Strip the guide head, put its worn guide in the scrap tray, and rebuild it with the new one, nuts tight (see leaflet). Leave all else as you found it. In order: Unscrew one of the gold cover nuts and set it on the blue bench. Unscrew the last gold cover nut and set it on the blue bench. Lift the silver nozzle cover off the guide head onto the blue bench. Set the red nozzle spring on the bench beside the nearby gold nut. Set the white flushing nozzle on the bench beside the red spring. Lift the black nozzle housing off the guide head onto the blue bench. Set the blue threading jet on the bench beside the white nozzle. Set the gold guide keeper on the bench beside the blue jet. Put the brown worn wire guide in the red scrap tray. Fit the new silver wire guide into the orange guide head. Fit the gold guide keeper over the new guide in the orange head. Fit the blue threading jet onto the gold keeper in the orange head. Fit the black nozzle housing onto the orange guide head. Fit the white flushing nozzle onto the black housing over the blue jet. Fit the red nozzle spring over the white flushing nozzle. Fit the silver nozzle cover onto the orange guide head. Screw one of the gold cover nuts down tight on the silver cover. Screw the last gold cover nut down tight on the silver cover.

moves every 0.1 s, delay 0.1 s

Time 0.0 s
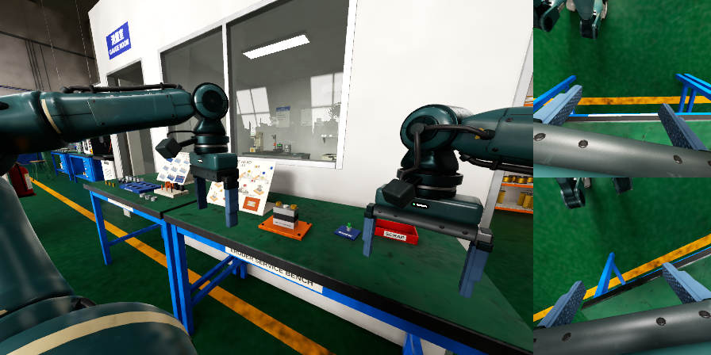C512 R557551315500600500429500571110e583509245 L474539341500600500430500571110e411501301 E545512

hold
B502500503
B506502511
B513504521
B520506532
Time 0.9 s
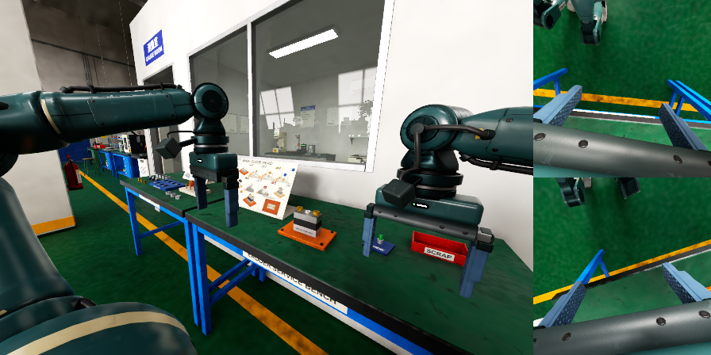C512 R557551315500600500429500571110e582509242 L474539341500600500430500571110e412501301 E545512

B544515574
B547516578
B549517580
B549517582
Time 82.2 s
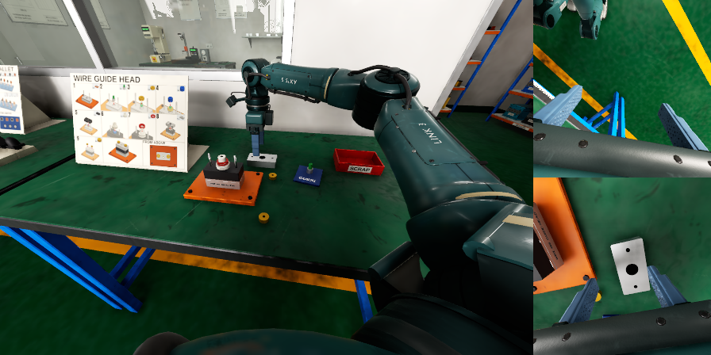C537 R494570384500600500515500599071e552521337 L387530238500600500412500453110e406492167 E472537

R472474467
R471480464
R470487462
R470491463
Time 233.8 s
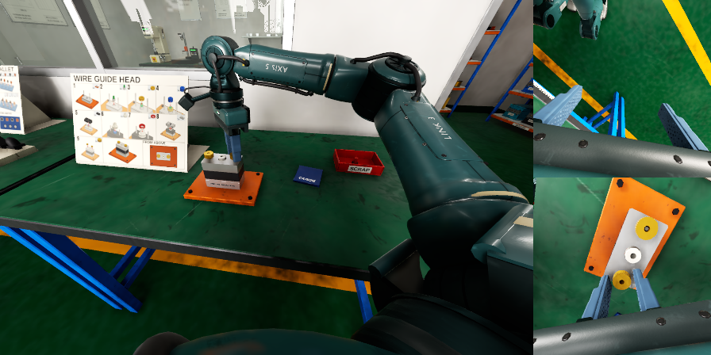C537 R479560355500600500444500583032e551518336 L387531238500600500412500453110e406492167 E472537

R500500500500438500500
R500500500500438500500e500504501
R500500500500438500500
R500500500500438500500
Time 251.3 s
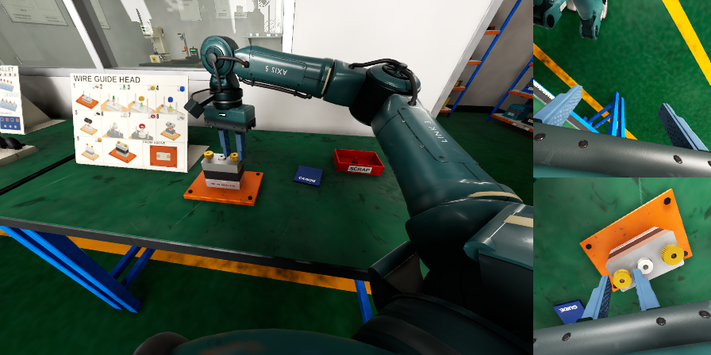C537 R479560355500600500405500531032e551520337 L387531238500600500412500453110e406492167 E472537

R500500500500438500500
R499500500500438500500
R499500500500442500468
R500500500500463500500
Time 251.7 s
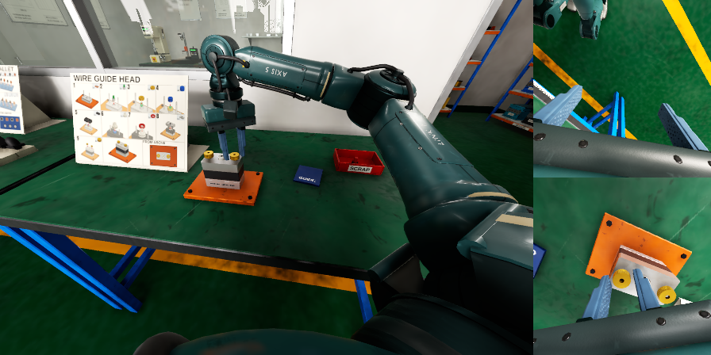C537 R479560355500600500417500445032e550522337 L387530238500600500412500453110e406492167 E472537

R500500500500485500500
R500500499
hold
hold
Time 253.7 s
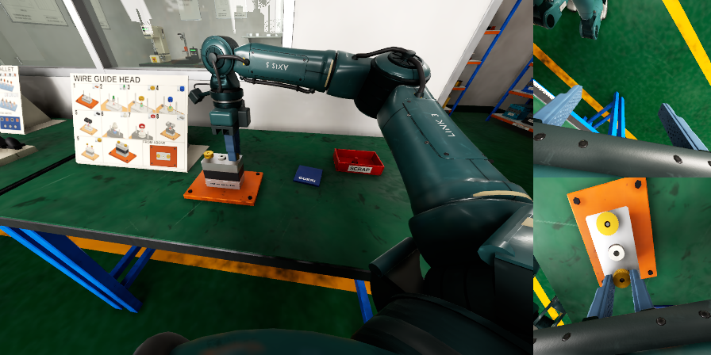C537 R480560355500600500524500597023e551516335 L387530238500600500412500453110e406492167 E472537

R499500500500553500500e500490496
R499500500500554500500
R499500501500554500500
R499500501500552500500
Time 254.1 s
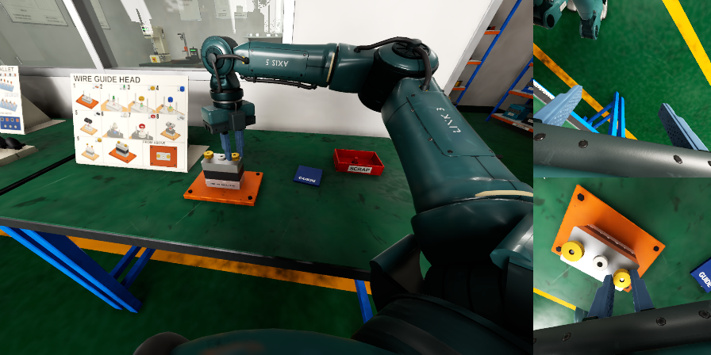C537 R479560354500600500585500552023e551512334 L387531238500600500412500453110e406492167 E472537

R500500501500543500500
R500500501500533500500
R500500501500528500500
R500500501500527500500
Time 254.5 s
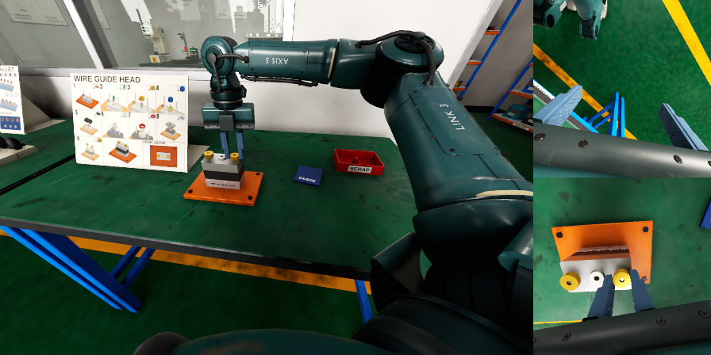C537 R479560354500600500600500497023e551510333 L387531238500600500412500453110e406492167 E472537

R500500501500527500500
R500500501500527500500
R500500501500527500500e499493497
R500500501500526500500
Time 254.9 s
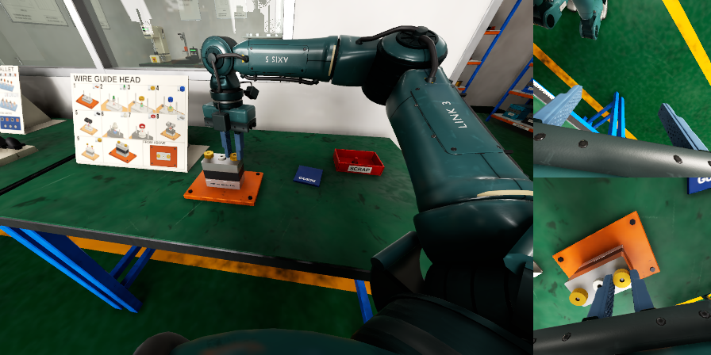C537 R479560354500600500591500459023e551509332 L387531238500600500412500453110e406492167 E472537

R500500501500527500500
R500500501500527500500
R501500501500527500500
R501500501500527500500
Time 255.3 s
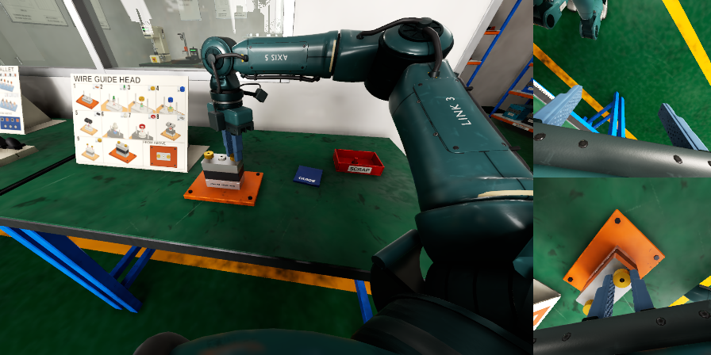C537 R479560354500600500569500428023e551507331 L387531238500600500412500453110e406492167 E472537

R501500501500527500500
R501500501500526500500
R501500501500521500500
R500500500500500500500
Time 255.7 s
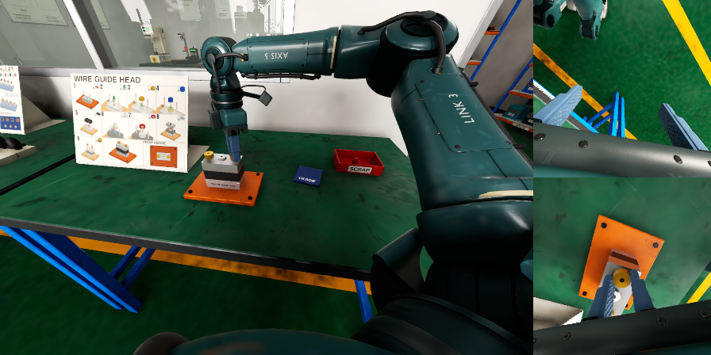C537 R479560354500600500539501408023e551505330 L387531238501600500412500453110e406492167 E472537

hold
hold
hold
hold
R500500500500499500519
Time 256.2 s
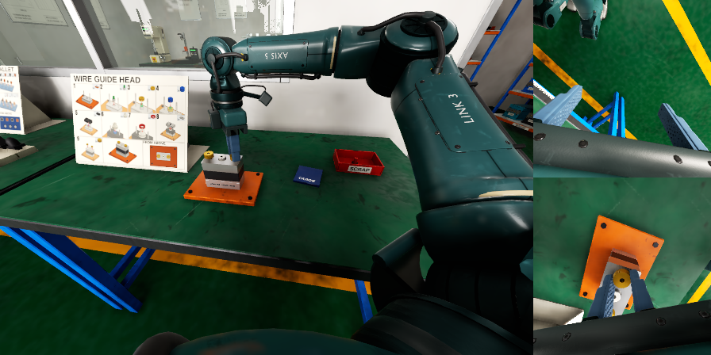C537 R479560354500600500541501409023e551505330 L387531238500600500412500453110e406492167 E472537

hold
hold
hold
hold
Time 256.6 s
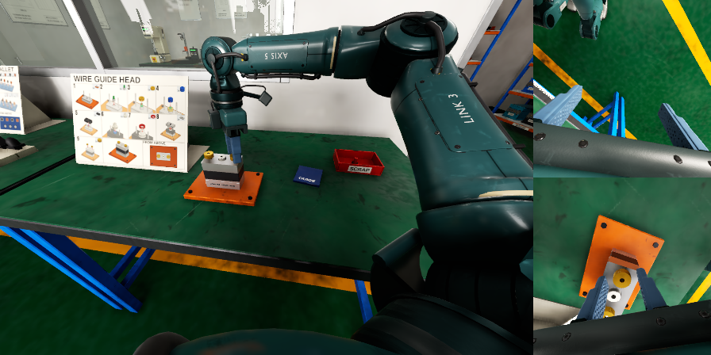C537 R479560354500600500542501409042e551505330 L387531238500600500412500453110e406492167 E472537

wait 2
R500492500
R500479500500500500540
R502468496500500500540
R506463491500500500540
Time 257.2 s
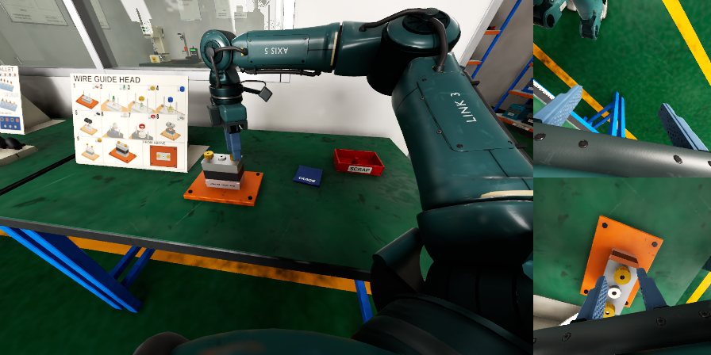C537 R479557354500600500542500409045e551504330 L387531238500600500412500453110e406492167 E472537

R513466482500500500540
R520472473500500500540
R522481471500500500538
R519487476
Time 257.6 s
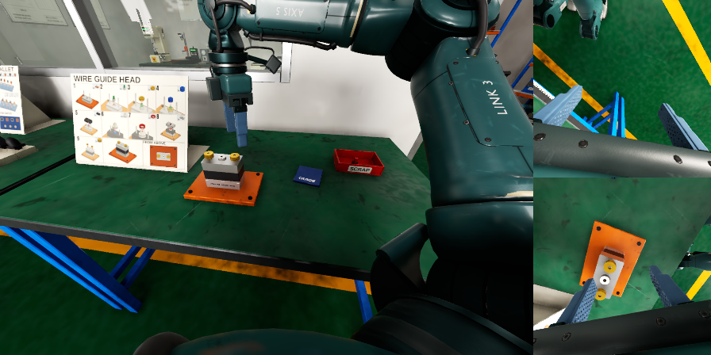C537 R484543347499600501542501409081e556498326 L387531238501600500412500453110e406492167 E472537

R511493485
R504497494
R501500499
hold
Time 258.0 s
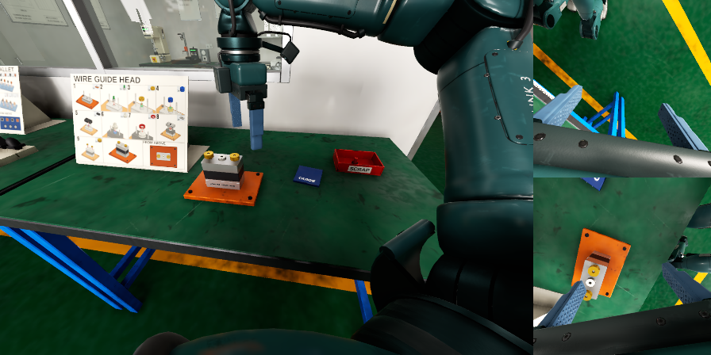C537 R490539340499600501542501409110e562497324 L387531238501600500412500453110e406492167 E472537

hold
hold
hold
hold
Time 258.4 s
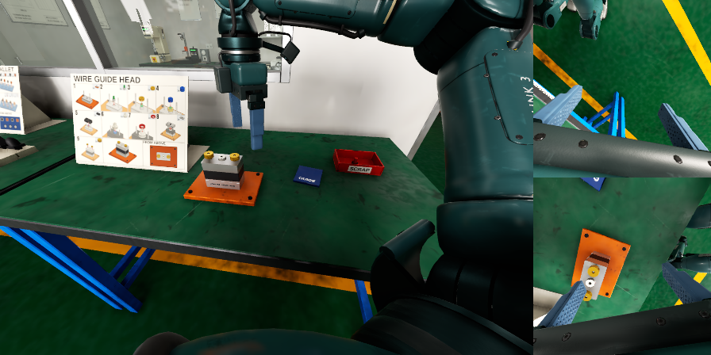C537 R490539340499600501542501409110e562497324 L387531238500600500412500453110e406492167 E472537

hold
hold
hold
hold
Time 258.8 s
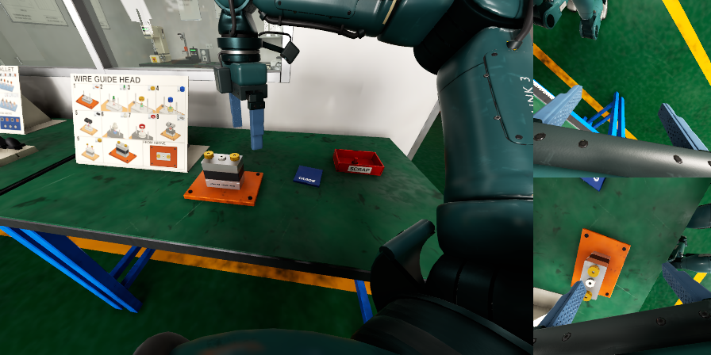C537 R490539340499600501542501409110e562497324 L387531238500600500412500453110e406492167 E472537

done
